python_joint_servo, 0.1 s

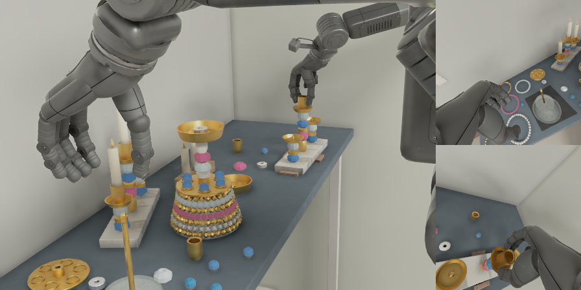R joints 38 95 -52 114 51 -62 75, 383 -520 174, 0 0 -100, 76 -65 0, 36, tips 14 21 124, 23 72 125, 6 72 125, -10 41 66, -21 40 59. L joints 48 117 -43 120 113 -50 13, 327 434 337, 0 -20 -98, -100 0 -1, 47, tips 15 -16 124, 21 -78 126, 4 -78 125, -12 -78 122, -27 -80 109. Torso joints 364. Base. Camera 13 841 518, 40 -86 -32, -91 -41 -5
right.servo_j([0.669, 1.652, -0.900, 1.993, 0.891, -1.087, 1.316])
right.gripper.move(0.036)
right.move_thumb(0.014, 0.021, 0.124)
right.move_index(0.023, 0.072, 0.125)
right.move_middle(0.006, 0.072, 0.125)
right.move_ring(-0.010, 0.041, 0.066)
right.move_little(-0.021, 0.040, 0.059)
left.servo_j([0.835, 2.036, -0.742, 2.086, 1.972, -0.867, 0.219])
left.gripper.move(0.047)
left.move_thumb(0.015, -0.016, 0.124)
left.move_index(0.021, -0.078, 0.126)
left.move_middle(0.004, -0.078, 0.125)
left.move_ring(-0.012, -0.078, 0.122)
left.move_little(-0.027, -0.080, 0.109)
torso.move(0.364)
base.move(0.000, 0.000, 0.000)

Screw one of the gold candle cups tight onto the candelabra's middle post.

right.servo_j([0.669, 1.650, -0.900, 1.993, 0.888, -1.092, 1.325])
right.gripper.move(0.028)
right.move_thumb(0.015, 0.027, 0.124)
right.move_index(0.023, 0.067, 0.125)
right.move_middle(0.006, 0.067, 0.125)
right.move_ring(-0.010, 0.041, 0.065)
right.move_little(-0.022, 0.040, 0.059)
left.gripper.move(0.048)
left.move_thumb(0.015, -0.015, 0.124)
